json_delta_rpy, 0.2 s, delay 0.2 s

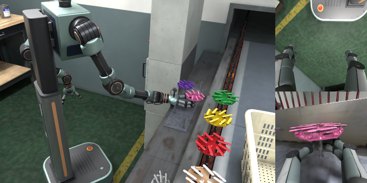R 638 -438 873, 74 -67 0, -67 -74 0, 22, tips 0 -20 146, 12 19 147, -12 19 147. L 99 302 619, 10 7 -99, -99 3 -10, 126, tips 0 75 146, 12 -74 147, -12 -74 147. Base. Camera -338 -1351 1714, 46 72 -52, 85 -52 3

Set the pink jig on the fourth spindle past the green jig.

{"right": {"position": {"x": 0.5, "y": -0.4, "z": -0.1}}}
